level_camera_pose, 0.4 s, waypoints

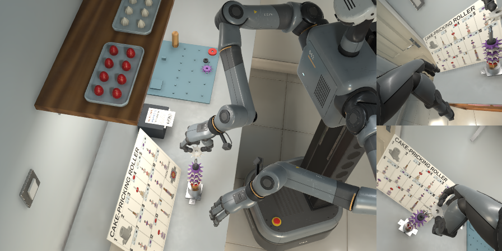R 41 1355 807, -1 100 -3, -99 0 14, 14, tips 17 25 108, 26 66 109, 6 44 65, -13 42 58. L 151 1388 600, -1 100 -1, 96 1 28, 96, tips 17 13 122, 29 -106 123, 6 -107 125, -18 -107 121. Base. Camera 2437, 1 83 56, 100 -1 0
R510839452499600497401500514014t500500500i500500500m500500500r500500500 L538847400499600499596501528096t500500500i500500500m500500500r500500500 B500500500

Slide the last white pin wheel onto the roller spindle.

R510842448499600495402500522000t501502499i500496498r500499500
